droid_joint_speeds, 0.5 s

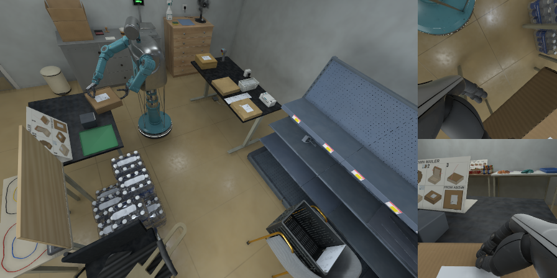R joints 67 23 -101 70 14 -15 122, 579 -10 838, 4 69 -73, 100 -5 0, 0, tips 15 40 125, 21 51 126, 4 45 122. L joints 36 -10 -109 74 -12 -99 -62, 337 -38 785, 97 22 -3, 3 1 100, 96, tips 15 12 123, 21 -105 124, 4 -106 125. Torso joints 350. Base. Camera 429 1678 2104, -42 -46 -78, -85 50 16

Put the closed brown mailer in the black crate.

[0.00, 0.00, 0.00, 0.00, 0.00, 0.00, 0.00, 1.00, 0.000, 0.000, 0.000, 0.000, 0.000, 0.000, 0.000, 0.000, 0.000, -0.02, 0.12, 0.36, -0.07, -0.18, 0.26, -0.27, 0.37, 0.000, -0.047, 0.002, 0.000, 0.046, 0.002, 0.000, 0.040, 0.000, 0.000, 0.000, 0.000, 0.000]
